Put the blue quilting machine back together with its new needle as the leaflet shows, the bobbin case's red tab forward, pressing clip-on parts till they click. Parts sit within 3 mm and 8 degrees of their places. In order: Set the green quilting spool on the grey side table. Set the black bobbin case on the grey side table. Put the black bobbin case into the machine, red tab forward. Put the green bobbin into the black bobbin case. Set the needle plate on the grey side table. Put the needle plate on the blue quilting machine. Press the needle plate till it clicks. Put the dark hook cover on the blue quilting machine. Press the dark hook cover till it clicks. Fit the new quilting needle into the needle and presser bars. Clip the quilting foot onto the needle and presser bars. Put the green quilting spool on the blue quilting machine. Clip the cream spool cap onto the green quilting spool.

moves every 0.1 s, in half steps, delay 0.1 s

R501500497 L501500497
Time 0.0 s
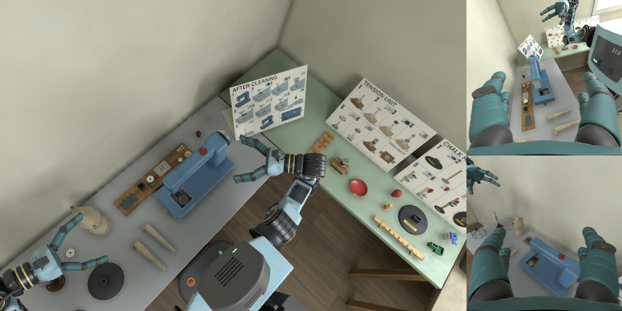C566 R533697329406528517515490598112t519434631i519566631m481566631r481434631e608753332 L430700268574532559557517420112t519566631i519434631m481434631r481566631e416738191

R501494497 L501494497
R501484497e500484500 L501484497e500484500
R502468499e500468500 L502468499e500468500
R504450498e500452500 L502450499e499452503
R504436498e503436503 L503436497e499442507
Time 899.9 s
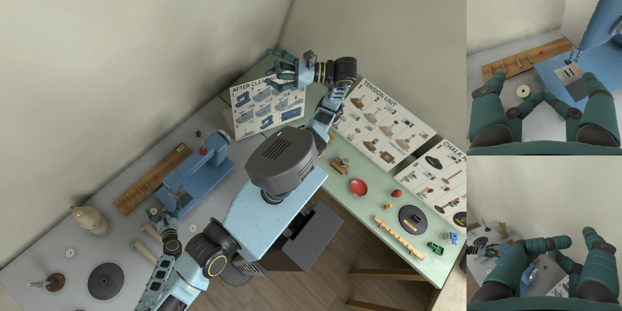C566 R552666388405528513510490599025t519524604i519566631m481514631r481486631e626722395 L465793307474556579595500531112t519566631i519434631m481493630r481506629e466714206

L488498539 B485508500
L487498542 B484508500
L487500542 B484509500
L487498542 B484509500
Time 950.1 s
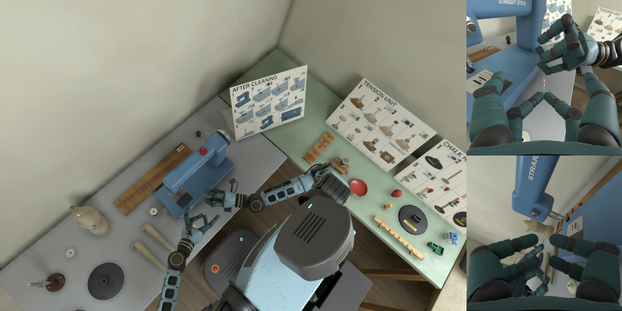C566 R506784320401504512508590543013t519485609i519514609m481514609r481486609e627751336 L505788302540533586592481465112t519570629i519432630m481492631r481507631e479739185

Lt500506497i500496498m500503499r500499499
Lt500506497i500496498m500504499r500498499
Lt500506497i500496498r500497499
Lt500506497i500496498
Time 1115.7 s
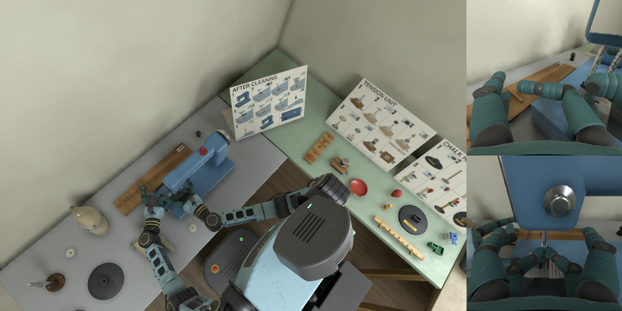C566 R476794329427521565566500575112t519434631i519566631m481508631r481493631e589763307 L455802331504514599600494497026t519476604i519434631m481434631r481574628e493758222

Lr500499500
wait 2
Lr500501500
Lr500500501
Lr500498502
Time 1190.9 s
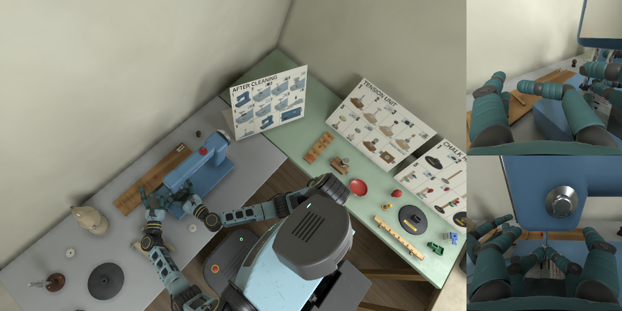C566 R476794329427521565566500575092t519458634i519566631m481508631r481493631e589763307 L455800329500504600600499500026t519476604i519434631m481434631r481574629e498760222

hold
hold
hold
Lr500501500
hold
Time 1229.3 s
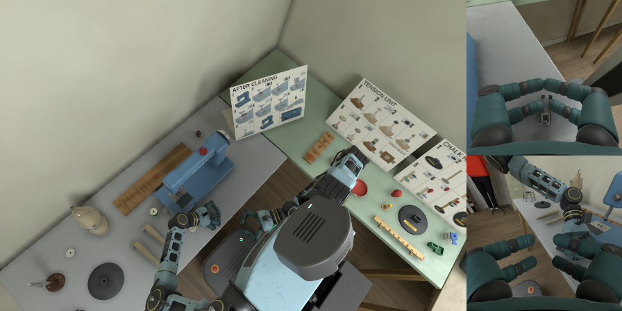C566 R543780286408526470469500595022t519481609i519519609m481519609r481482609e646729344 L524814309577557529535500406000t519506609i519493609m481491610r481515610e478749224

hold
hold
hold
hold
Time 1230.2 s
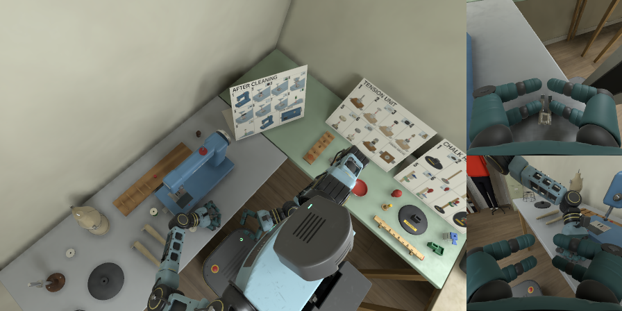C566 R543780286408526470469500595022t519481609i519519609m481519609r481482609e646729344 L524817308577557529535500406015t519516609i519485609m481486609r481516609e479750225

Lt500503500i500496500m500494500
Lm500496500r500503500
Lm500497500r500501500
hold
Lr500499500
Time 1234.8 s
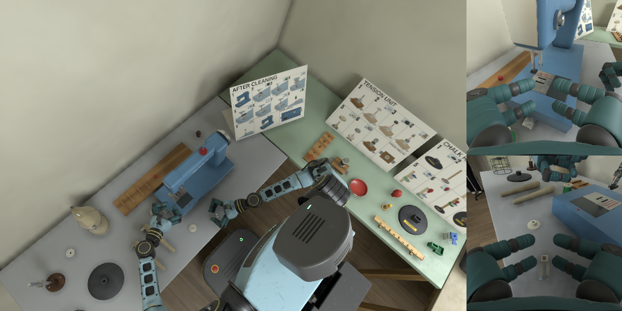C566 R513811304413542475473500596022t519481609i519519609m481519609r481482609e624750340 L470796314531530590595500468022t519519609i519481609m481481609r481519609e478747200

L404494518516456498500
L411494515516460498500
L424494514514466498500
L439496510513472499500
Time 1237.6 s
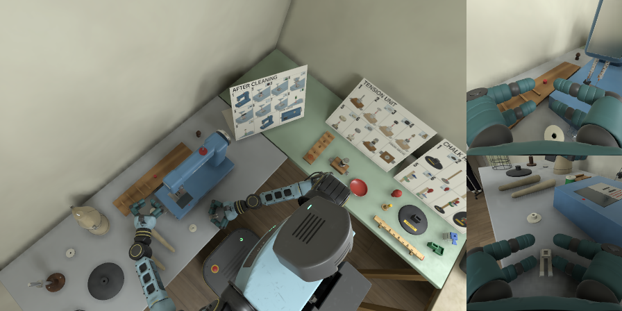C566 R513816304413542475473500596022t519481609i519519609m481519609r481482609e627755327 L447794319499518598600500501022t519519609i519481609m481481609r481519609e486754205

Rr500499500
L502498499
Rt500505500i500495500m500495500r500505500
R502502499
Rt500505500i500495500
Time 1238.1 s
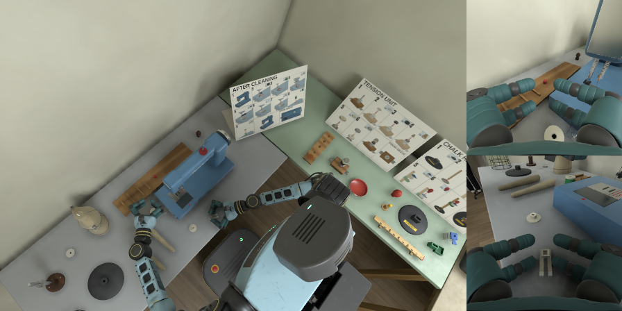C566 R513816304413542475473500596018t519483609i519517609m481518609r481482609e627755327 L447794319499518598600500501022t519519609i519481609m481481609r481519609e486754205

Rt500505500i500495500m500495500r500505500
Rt500505500i500495500m500495500r500505500
Rt500505500i500495500m500495500
Rt500505500i500495500m500495500r500505500
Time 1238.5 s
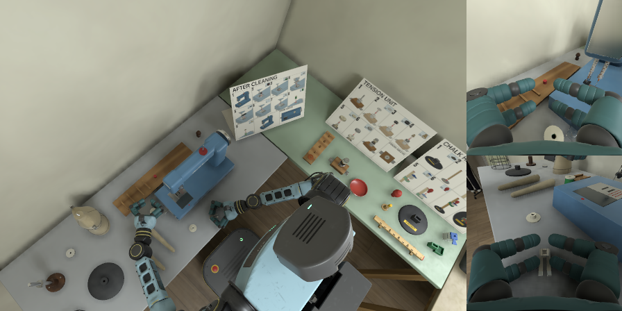C566 R513816304413542476473500596008t519489609i519512609m481514609r481487609e627755328 L447794319499518598600501501022t519519609i519481609m481481609r481519609e486754205

Rt500505500i500495500m500500499r500499500
Rt500504500i500495500m500500499
R501504497t500501499i500498499m500496498r500503498
Rt500502497i500496496m500493497r500507497
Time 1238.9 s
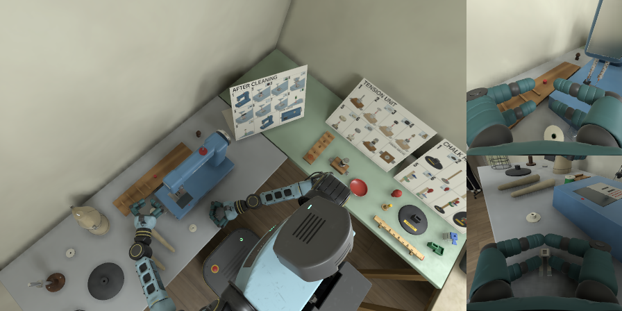C566 R513816304413542476473500596000t519494609i519507609m481514609r481488609e627755328 L447794319499518598600500501022t519519609i519481609m481481609r481519609e486754205

Rt500500498i500499498m500496499r500504499
Rt500501499m500496499
Rt500497507i500493502
Rt500495511i500497504
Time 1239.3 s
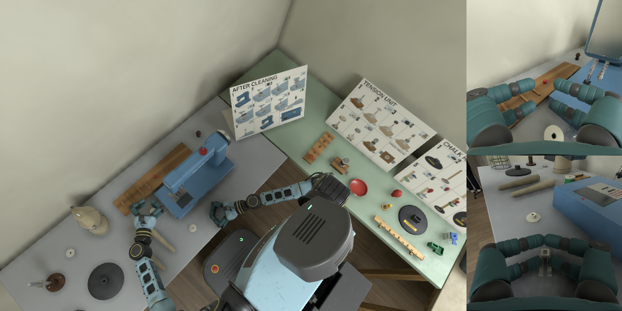C566 R513816304413542476473500596000t519493610i519506609m481513609r481489609e627755327 L447794319499518598600500501022t519519609i519481609m481481609r481519609e486754205

Rt500494510i500502505
Rt500492510i500506506
Rt500491509i500507506
Rt500490508i500505505
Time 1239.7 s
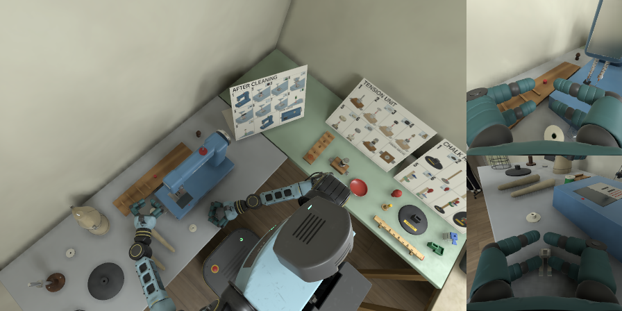C566 R513816304413542476473500596009t519484623i519509616m481513609r481489609e627755328 L447794319499518598600500501022t519519609i519481609m481481609r481519609e486754205

Rt500489507i500505505
Rt500491505i500504505
hold
hold
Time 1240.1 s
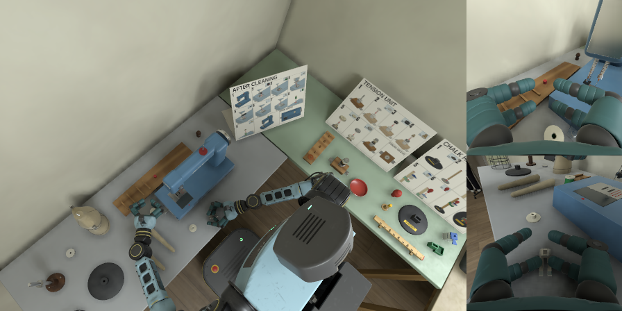C566 R513816304413542476473500596025t519473630i519514621m481513609r481489609e627755328 L447794319499518598600500501022t519519609i519481609m481481609r481519609e486754205

R501498497
R501492497
R498484494
R498474496i500506504
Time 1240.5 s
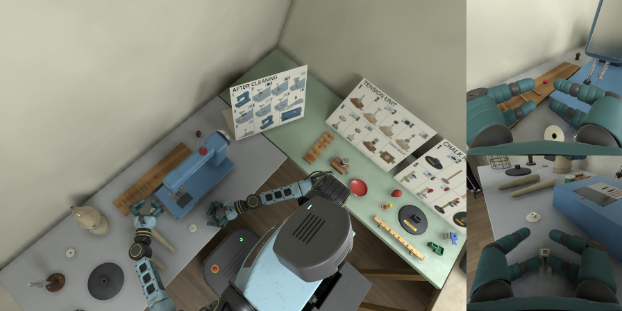C566 R513815304413542475473500596027t519472631i519515622m481513609r481489609e626754330 L447794319499518598600500501022t519519609i519481609m481481609r481519609e486754205

R499462498e470460586
R504458500i500506504e471456583
R505466502i500505504e479466560
Ri500505504e489480532
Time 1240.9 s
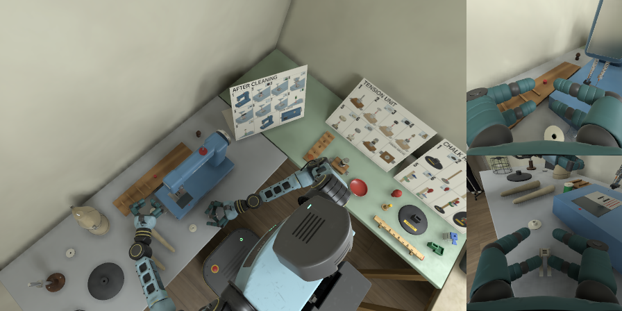C566 R513810304412542476473500596033t519471631i519521627m481513610r481489609e622748343 L447794319499518598600500501022t519519609i519481609m481481609r481519609e486754205

Ri500505503
Ri500506503
hold
hold
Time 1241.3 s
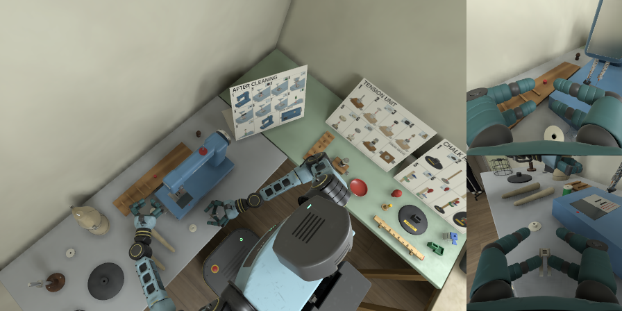C566 R514809304413542476473500596039t519471631i519526630m481513610r481489609e622747344 L447794319499518598600501501022t519519609i519481609m481481609r481519609e486754205

hold
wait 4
R494494502500506500500
R487488505500512500500
R477482512500520500500
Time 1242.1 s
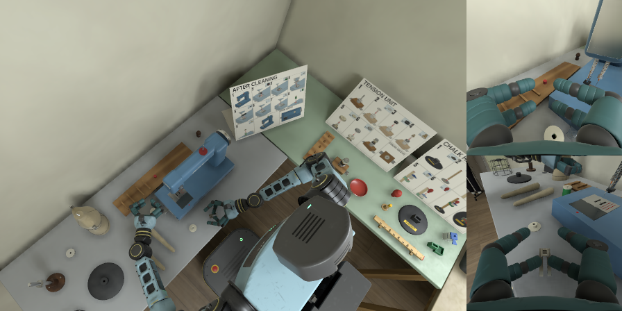C566 R513808304412542477474500597041t519471631i519528631m481513610r481489609e622747345 L447794319499518598600500501022t519519609i519481609m481481609r481519609e486754205

R470476517500526500500
R466474518500532500500
R464474519502534499500
R463476521502536499500
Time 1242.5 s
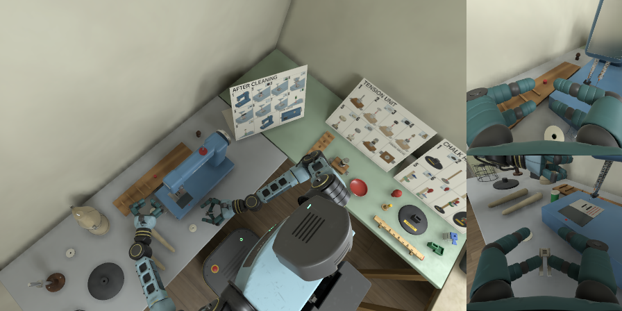C566 R507804307410542491491500600041t519471631i519528631m481513610r481489609e617747346 L447794319499518598600500501022t519519609i519481609m481481609r481519609e486754205

R463476520500536500500
R463478521500536500500
R463480521500536500500
R463482521500536500500
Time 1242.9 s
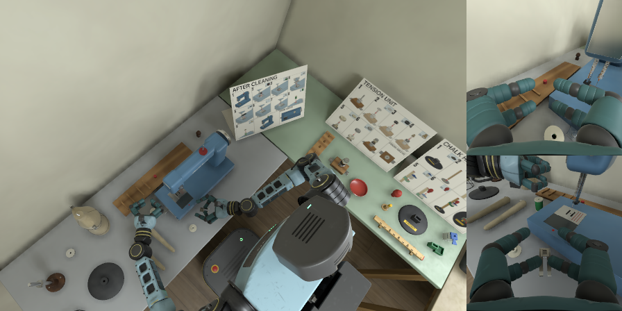C566 R501801311410542509510500599041t519471631i519528631m481513610r481489609e612751343 L447794319499518598600500501022t519519609i519481609m481481609r481519609e486754205

R463484521500536500500
R463484521500536500500
R462486522500536500500
R462488522500536500500
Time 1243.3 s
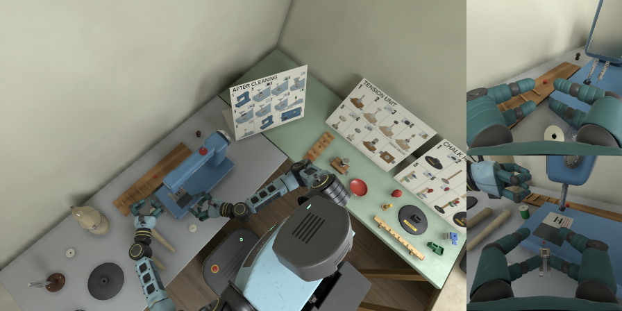C566 R495799315413542526529500596041t519471631i519528631m481513610r481489609e606755338 L447794319499518598600500501022t519519609i519481609m481481609r481519609e486754205

R462492522502536499500
R462494522500536500500
R462496524500536500500
R462500524500536500500
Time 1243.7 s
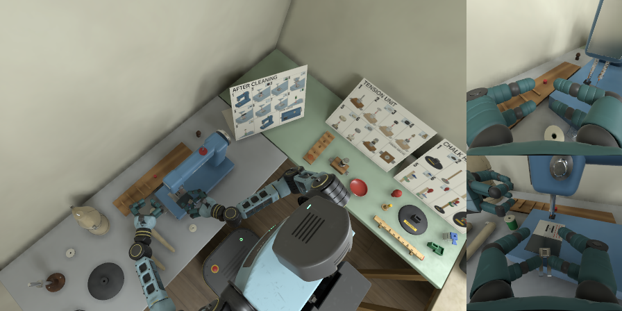C566 R488798320420542543548500588041t519471631i519528631m481513610r481489609e598758331 L447794319499518598600500501022t519519609i519481609m481481609r481519609e486754205

R460502525500536500500
R463504521500532500500
R467506520500530500500
R473506518500524500500
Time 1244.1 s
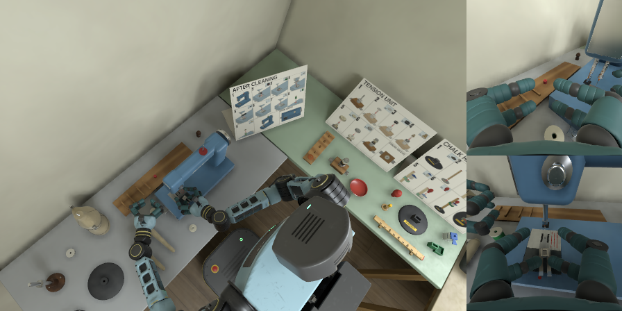C566 R482798324430542557563500578041t519471631i519528631m481513610r481489609e589760323 L447794319499518598600500501022t519519609i519481609m481481609r481519609e486754205

R478506515500520500500
hold
R495500504
hold
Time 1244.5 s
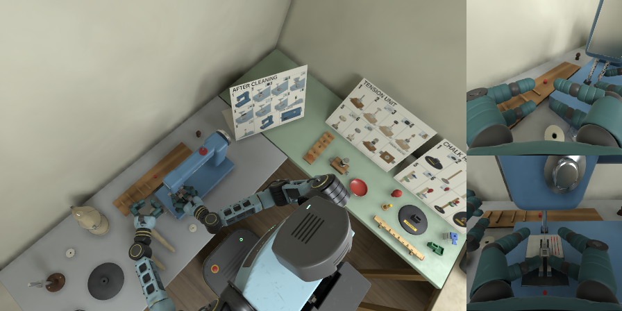C566 R479799326435542563569500572041t519471631i519528631m481513610r481489609e585760320 L447794319499518598600500501022t519519609i519481609m481481609r481519609e486754205

hold
hold
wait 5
Lt500491507i500506503m500506503r500494503
Li500503504m500504504r500497504
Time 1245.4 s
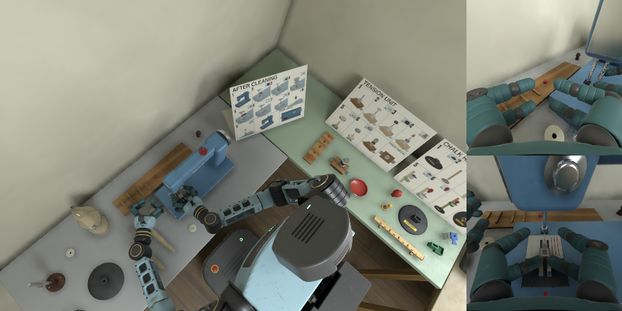C566 R479799326435543563569500572041t519471631i519528631m481513610r481489609e584760320 L447794319499518598600500501020t519518611i519482610m481481609r481518609e486754205

Lt500491507i500502504m500503504r500498504
Lt500490505i500500504m500500504r500505505
Lt500487502i500499505m500499505r500506505
Lt500485499i500498505m500498505r500506505
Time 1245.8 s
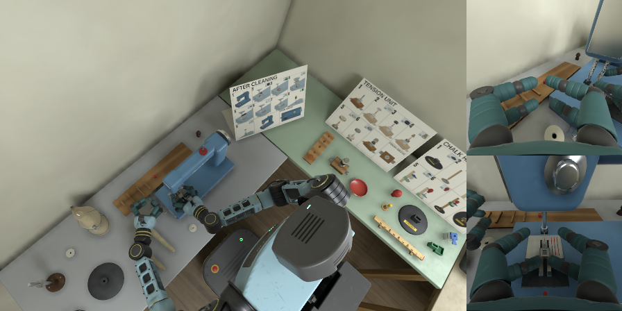C566 R479799326435543563569500572041t519471631i519528631m481513610r481489609e584760320 L447794319499518598600500501005t519505619i519483615m481484615r481519615e486754205

Lt500483494i500497505m500497505r500506505
Lt500483491i500495505m500496505r500505505
Lt500483488i500495504m500495504r500506504
Lt500484488i500496504m500495504r500506504
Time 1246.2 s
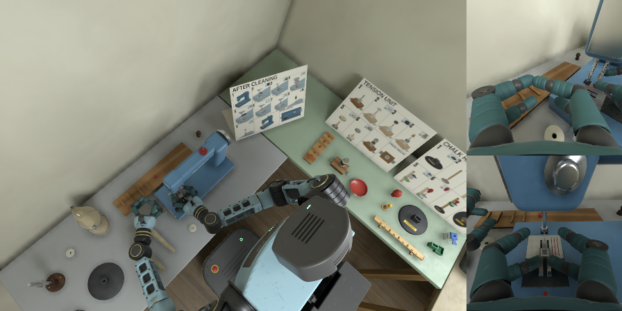C566 R479799326435543563569500572041t519471631i519528631m481513610r481489609e584760320 L447794319499518598600500501000t519489614i519477621m481480620r481525620e486754205

Li500496504m500494504r500506504
Li500497504m500494504r500506504
Li500497503m500494503r500506503
Li500496503m500494503r500506503
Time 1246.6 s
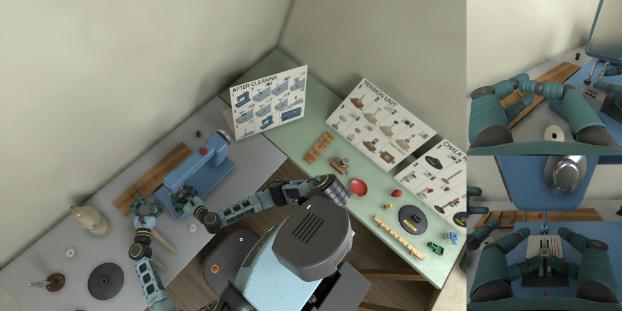C566 R479799326435543563569500572041t519471631i519528631m481513610r481489609e584760320 L447794319499518598600500501000t519476605i519470626m481474624r481531625e486754205

Li500495503m500494503r500506503
Li500495503m500495503r500506503
Li500494502m500495503r500506502
Li500494502m500495503r500507502
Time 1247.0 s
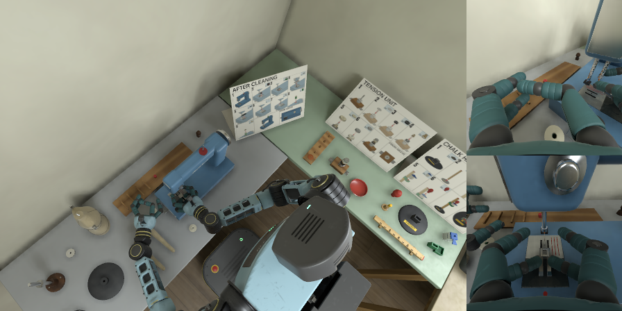C566 R479799326435543563569500572041t519471631i519528631m481513610r481489609e584760320 L447794319499518598600500501000t519475604i519464629m481468628r481538628e486754205

Li500494502m500494503r500507502
Li500494502m500494502r500507502
Li500494502m500493502r500507501
Li500493501m500493501r500507501
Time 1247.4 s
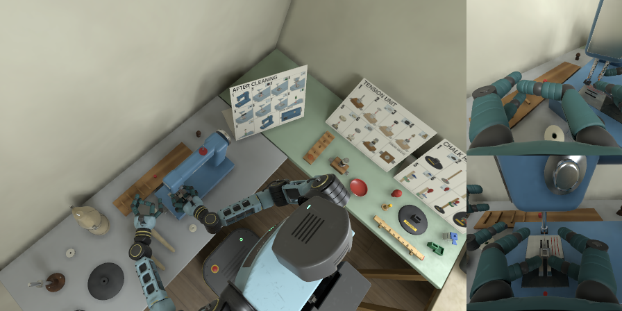C566 R479799326435543563569500572041t519471631i519528631m481513610r481489609e584760320 L447794319499518598600500501003t519475604i519456632m481460631r481547630e486754205

Li500493501m500493501r500507500
Li500493500m500493501r500507500
R507498495 Li500493500m500494501r500507500
R518498486e504500500 Li500493500m500494501r500506500
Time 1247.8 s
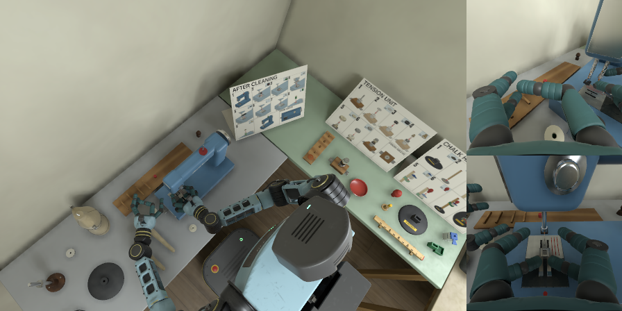C566 R479799326435543563569500572041t519471631i519528631m481513610r481489609e584760320 L447794319499518598600500501010t519475604i519450633m481453632r481554631e486754205

R530494473e515504500 Li500494500m500494500r500506500
R542492459500496500500 Li500494500m500493500r500506500
R545492447499490498500 Li500494499m500493500r500506499
R544494439496482495500 Li500493499m500494500r500507499
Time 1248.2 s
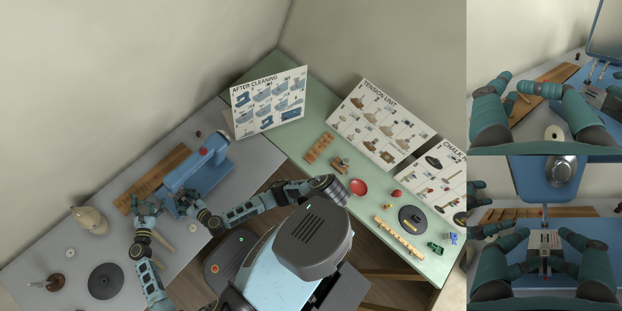C566 R483798322434543562569500573041t519471631i519528631m481513610r481489609e587761320 L447794319499518598600500501017t519475604i519442633m481446633r481562631e486754205

R542500433494476491500 Li500493499m500493499r500507498
R539508430492472490500 Lm500493499r500506499
R537516431492472490500e531500511 Lm500493498r500506498
R535524432492472490500 Lm500495499r500506498
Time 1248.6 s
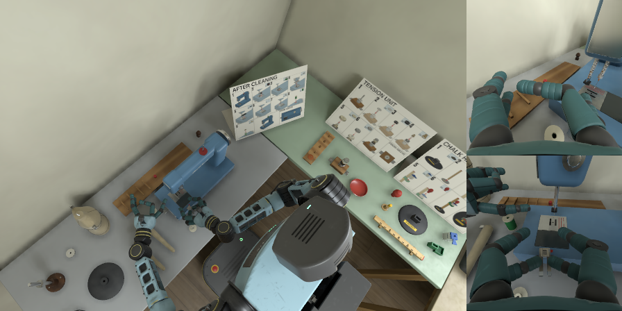C566 R490799309428548550557500582041t519471631i519528631m481513610r481489609e595762321 L447794319499518598600500501025t519475604i519434631m481437632r481570629e486754205

R534530434494472490500 Lr500506498
R533534437494472490500
R530536442495472489500 Lr500502499
R528534447496476491500
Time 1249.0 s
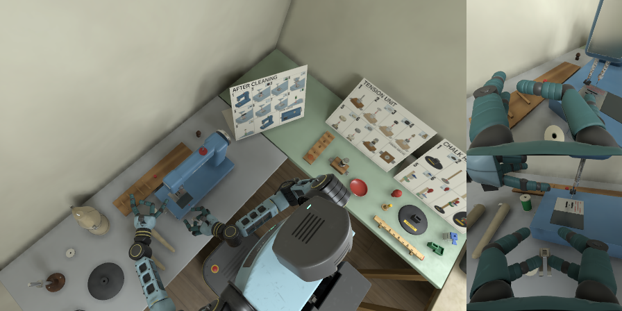C566 R494804300425553539546500589041t519471631i519528631m481513610r481489609e598762321 L447794319499518598600500501025t519475604i519434631m481434631r481575627e486754205

R524530453497478493500
R521524461498482494500
R515516472498486494500
R510510483
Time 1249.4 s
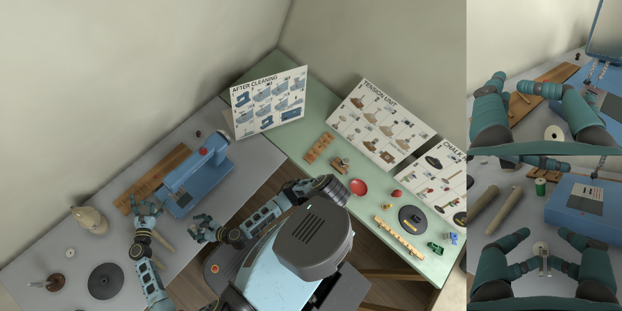C566 R498809292423557528534499594041t519471631i519528631m481513610r481489609e600762322 L447794319499518598600500501025t519475604i519434631m481434631r481575627e486754205

hold
hold
R502500499498500501500
hold
hold
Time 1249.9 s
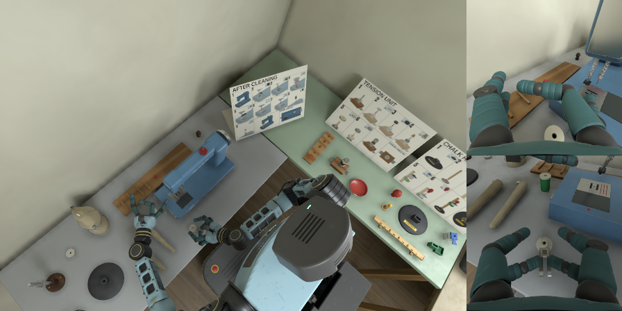C566 R499810291423558527533500594041t519471631i519528631m481513610r481489609e600762322 L447794319499518598600500501025t519475604i519434631m481434631r481575627e486754205

hold
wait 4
R489502505
R474506511
R462508513e466498501
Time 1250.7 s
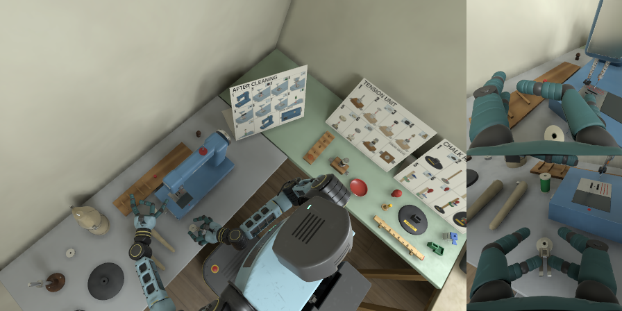C566 R497810291423558527533500594041t519471631i519528631m481513610r481489609e599762322 L447794319499518598600500501025t519475604i519434631m481434631r481575627e486754205

R460510514
R471510509
R485510506
R496512502
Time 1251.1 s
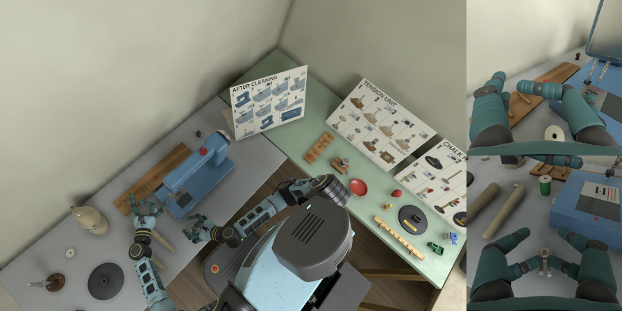C566 R491812293423558527533500594041t519471631i519528631m481513610r481489609e595762321 L447794319499518598600500501025t519475604i519434631m481434631r481575627e486754205

R502510499
hold
hold
hold
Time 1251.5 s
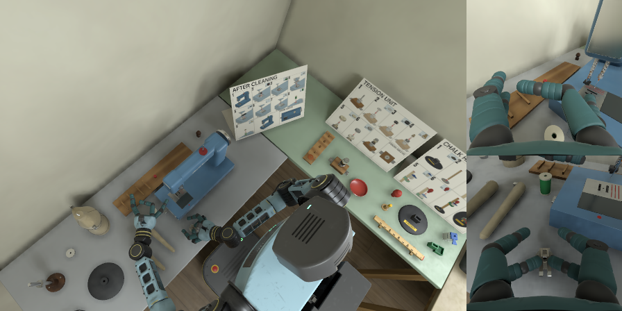C566 R491813293423558527533500594041t519471631i519528631m481513610r481489609e594762321 L447794319499518598600500501025t519475604i519434631m481434631r481575627e486754205

R503500501
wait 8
R502500499
hold
hold
R502500499
hold
hold
